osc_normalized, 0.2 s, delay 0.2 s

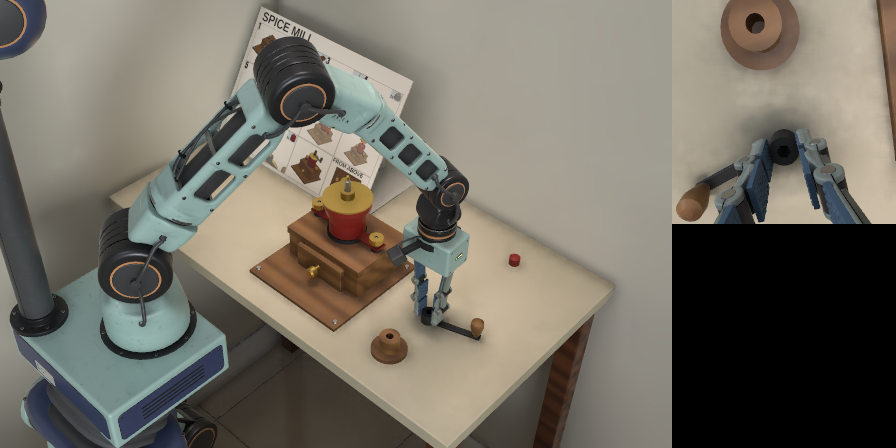R 453 -226 31, 0 0 -100, -4 100 0, 24. Base. Camera -498 -915 1240, 54 52 -66, 70 -72 0

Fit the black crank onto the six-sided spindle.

[0.003, 0.053, 0.211, 0.001, 0.000, -0.054, 1.00, 0.000, 0.000, 0.000]
